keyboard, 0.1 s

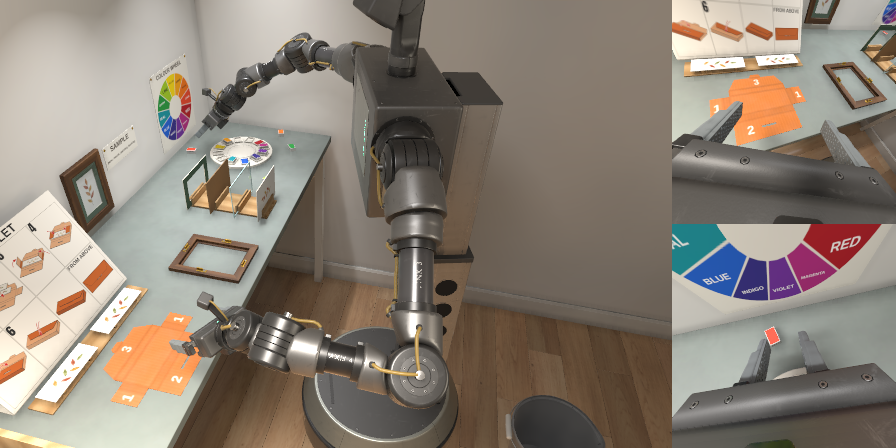R -481 879 1714, -67 73 15, 22 0 98, 40. L -264 820 705, -65 54 53, 64 2 77, 110. Base. Camera 961, 2 61 80, 100 -3 0

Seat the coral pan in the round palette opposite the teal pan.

R> a9 f3 s5 q3 j1
